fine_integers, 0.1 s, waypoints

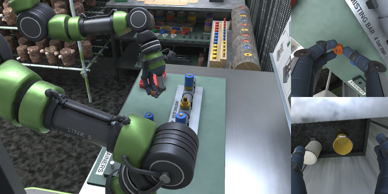R 623 -271 89, 0 0 -100, 100 0 0, 126, tips 0 -75 146, 12 74 147, -12 74 147. L 573 200 93, -3 2 -100, 69 -72 -3, 10, tips 0 14 145, 12 -13 147, -12 -12 147. Base. Camera 728 -549 617, -20 79 -58, 98 21 -4
62345,-27051,8860,-22203,-22201,23,12610,0,-7486,14559,1152,7364,14674,-1151,7364,14674,57313,19967,9255,-28855,-11650,264,968,0,1426,14520,1152,-1294,14696,-1151,-1211,14662,0,0,0

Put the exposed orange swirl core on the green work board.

62403,-27093,8810,-22208,-22208,16,12610,0,-7483,14560,1152,7360,14675,-1151,7360,14675,57086,20030,4267,-28734,-11639,212,0,0,984,14420,1151,-912,14581,-1151,-874,14558,44,-21,-4
